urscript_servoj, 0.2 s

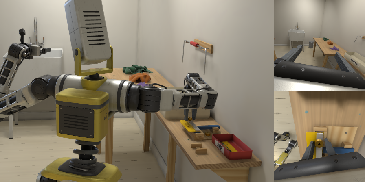R joints 80 45 -76 68 -99 94 -18, 547 -326 885, 0 0 -100, 65 -76 0, 35. L joints 0 58 61 136 -116 75 15, 372 442 1212, 99 10 -7, 10 -99 -6, 110. Torso joints 357. Base. Camera -1228 -519 1495, 93 25 -26, 27 -96 4
servoj([1.4005, 0.7777, -1.3289, 1.1916, -1.7318, 1.6366, -0.3173]) # right
rq_move(174) # right
servoj([-0.0049, 1.0052, 1.0609, 2.3695, -2.0318, 1.3162, 0.2685]) # left
rq_move(0) # left
set_torso([0.357])
set_base([0.000, 0.000, 0.0000])

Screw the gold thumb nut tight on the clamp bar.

servoj([1.4094, 0.7799, -1.3453, 1.1918, -1.7207, 1.6284, -0.8488]) # right
